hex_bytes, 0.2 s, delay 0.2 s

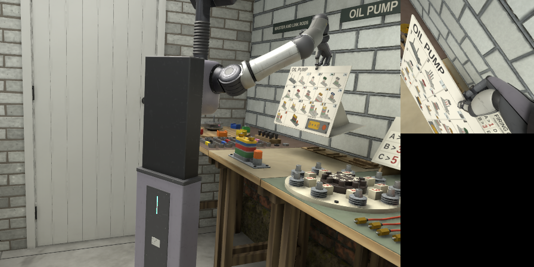R 534 -73 1599, -27 96 -10, 83 29 49, 0, tips 12 33 104, 17 44 106, 4 42 105, -11 39 102. Base. Camera 1203, 1 16 99, 100 -6 0

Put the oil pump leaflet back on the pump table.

84B8829868007F77E2FFF800800800800800800800800800800800800800800800
